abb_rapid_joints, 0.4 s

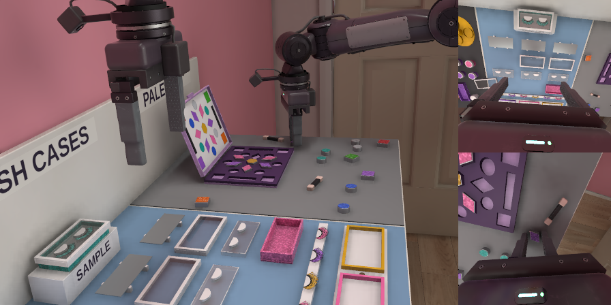R joints -3 7 24 83 -53 -80 8, 397 -358 17, 0 0 -100, 34 -94 0, 29. L joints 93 43 -112 100 -70 -1 146, 469 201 208, 0 0 -100, 0 -100 0, 110. Torso joints 885. Base. Camera 212 715 391, 29 -89 -35, -96 -29 -7
T_ROB_R: MoveAbsJ [-2.5,7.3,24.4,83.3,-52.8,-80.3,8.2], vmax, fine, tool0;
T_ROB_R: g_MoveTo 28.9;
T_ROB_L: MoveAbsJ [93.2,42.7,-112.1,99.7,-69.9,-1.0,146.4], vmax, fine, tool0;
T_ROB_L: g_MoveTo 110.0;
Set_torso [885.4];
Set_base [0.0,0.0,0.0];

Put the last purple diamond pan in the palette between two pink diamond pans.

T_ROB_R: MoveAbsJ [-2.5,7.2,24.6,83.4,-53.0,-80.4,8.2], vmax, fine, tool0;
T_ROB_R: g_MoveTo 12.9;
Set_base [0.0,-0.1,0.0];
